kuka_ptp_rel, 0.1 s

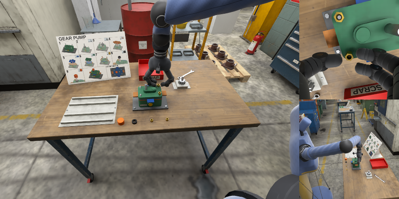R joints 119 37 -121 112 -70 16 97, 721 -199 96, 0 0 -100, 42 91 0, 23, tips 0 -24 159, 15 21 160, -15 22 160. Torso joints 650. Base. Head -12 45. Camera 136 -23 588, 69 -15 -71, -21 -98 0

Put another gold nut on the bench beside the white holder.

GRIP(15.3)
SET_thumb({thumb_x 0.0, thumb_y 2.5, thumb_z 0.0})
SET_index({index_x 0.0, index_y -2.1, index_z -0.1})
SET_middle({middle_x 0.0, middle_y -2.4, middle_z 0.0})
